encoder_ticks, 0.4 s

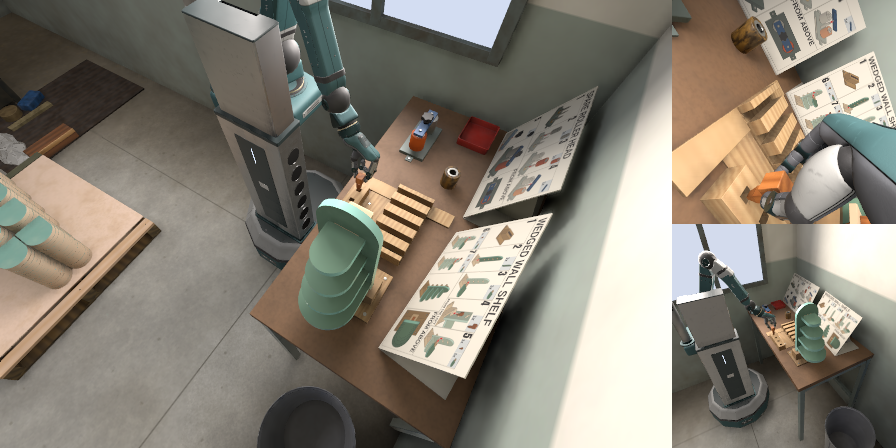R joints 109 11 144 -18 -30, -82 -392 95, -34 -5 -94, 7 -100 3, 8, tips 15 29 124, 15 61 126, 7 44 64. Torso joints 548. Base. Camera -634 -686 900, 40 29 -87, 56 -83 -2
3293,2171,3689,1842,1707,8,15,29,124,15,61,126,7,44,64,548,0,0,2048

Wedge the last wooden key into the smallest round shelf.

3293,1999,3647,2056,1708,0,16,42,120,18,47,121,7,45,63,548,0,0,2048
